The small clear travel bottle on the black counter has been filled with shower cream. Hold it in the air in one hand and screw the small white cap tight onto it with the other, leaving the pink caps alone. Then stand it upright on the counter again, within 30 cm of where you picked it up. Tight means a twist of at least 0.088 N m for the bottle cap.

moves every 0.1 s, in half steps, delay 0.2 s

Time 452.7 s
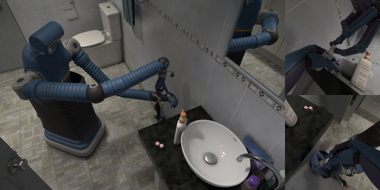C546 R539758499555583488420547461019t515524644i524558643m507559642r491535558e427701452 L545770485516484403417552478000t515465644i522448641m506454640r489454637e419829591

Rt502511500
hold
hold
hold
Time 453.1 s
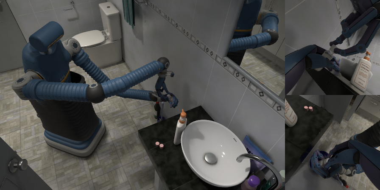C546 R539758499555583488420547461019t515524644i524558643m507559642r491535558e427701452 L545770485516484403417552478000t515465644i522448641m506454640r489454637e419829591

R498500499
R501502498
R501502498501504496500
R501500498504512495500
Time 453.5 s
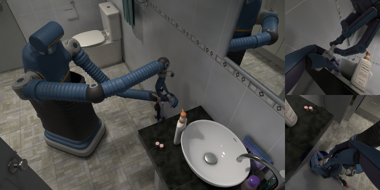C546 R539758499555583488420547462019t516524644i524558643m507558642r491535558e427701452 L545770485516484403417552478000t515465644i522448641m506454640r489454637e419829591

R499498497513524494500
R498498499524536492500e500520494
R497498497541558488500
R497496497555578485500
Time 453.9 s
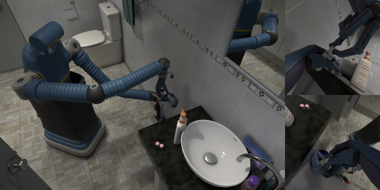C546 R540759499556582486419550471019t516524644i524558642m507559642r491535558e427703452 L545770485516484403417552478000t515465644i522448641m506454640r489454637e419829591

R498498495562588484500e482558437 L498494499501500498500
R497498497562590484500
R497496497562590484500
R497498497562590484500e460566417 Lt500492499i500506498m500502500r501501500
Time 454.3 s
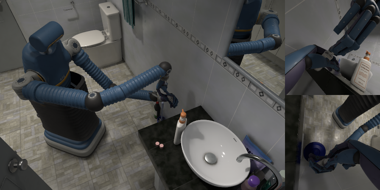C546 R540759499556582487425557533019t516524644i524558642m507559642r491535558e424710442 L545770485515484402417552478000t515465644i522449641m506454640r489453637e419829591

R497498497563590482500
R496498499563588482500e450560420
R496498499558582484500
R496498500553576485500t500511500 L497496501
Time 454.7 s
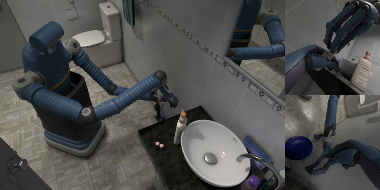C546 R540759498555582486474534591019t516524644i524558642m507559642r491535558e416722424 L545770485515484403417552478000t515465644i523450641m506455641r489453637e419829591

R495500502549570485500e468558462
R496500500545564485500
R497498501542560486500
R497496503541560488500
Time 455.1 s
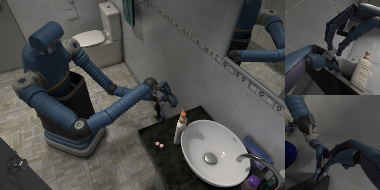C546 R539759498555582486531495595019t515524644i524558642m507559642r491535558e408731411 L545770485515484402417552479000t515465644i523450641m506455641r490453637e419829591

R497500503541562488500
R499500504542564486500
R499500504549572485500
R499498504556584483500
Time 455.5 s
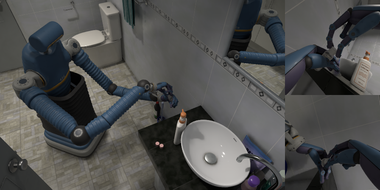C546 R539760498555583487567466566019t515524644i524558642m507559642r491535558e404744409 L545770485515484402417552478000t515465644i523450641m506455641r490453637e419829591

R499498504558590484500e519620600
R499498504558592484500
R499496504559594482500e533574623
R499498504559594482500
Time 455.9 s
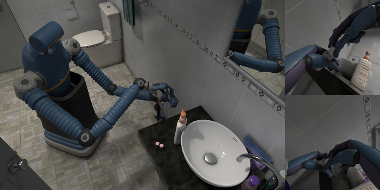C546 R539760499555583489583445502019t515524644i524558642m507559642r491535558e406769423 L545770485515484403417552478000t515465644i523450641m506455641r490453637e419829591

R499496504558592484500e540534634
R499498504559592487500e546488606
R499496504552582488500e548446564 L496494499
R497496501540568490500e542434534
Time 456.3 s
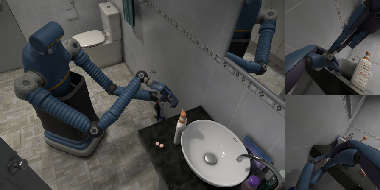C546 R540760499556582489553454429019t515524644i524558642m507559642r491535558e412782449 L545770485515484402417552479000t515465644i523450641m506455641r490453637e419829591

R498496499531552493500t502511500e532444521
R498498499523538496500t502510500i499495498m499494498e523458518
R498496499513522499500t501504500i500498499m500497499
Rt499500500i500501500m501500500
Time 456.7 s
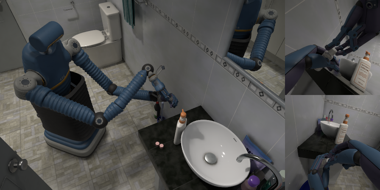C546 R540760499557581487511478403019t515524644i524558642m507559642r491535558e420771458 L545770485515484403417552478000t515465644i523450641m506455641r490453637e419829591

Rt499499500m501501500
R498496499500500500500m500501500 L498496499
Rt500499500i500501500
Rt500498500i500502500m500502500
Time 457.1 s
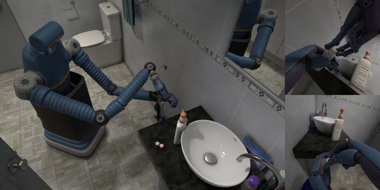C546 R540760499556582487497486401022t515523644i524559643m507560642r491535558e421768460 L545770485515484403417552478000t515465644i523450641m506455641r490453637e419829591

Rt500494500i500507500m500506499r500499502
Rt500493500r500498506
Rt500496500i500504500m499503500r500498506
Rr500498507
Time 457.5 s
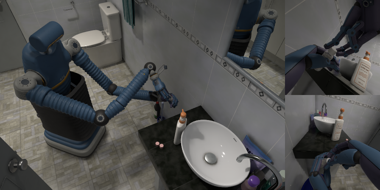C546 R540760499556582487497486401027t515520644i524562643m507563642r491535558e421768460 L545770485515484403417552478000t515465644i523450641m506455641r490453637e419829591

Rt500501500r500498506
Rr500498506
hold
Rr500500502
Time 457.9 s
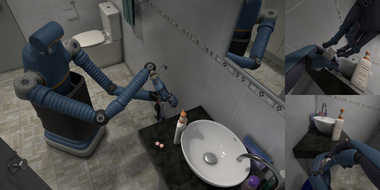C546 R540760499556582487497486401034t515516644i524566643m506566642r491532567e421768460 L545770485515484403417552478000t515465644i523450641m506455641r490453637e419829591

hold
hold
R498496499493488502500e499482470
R499498497481470505500e494468439
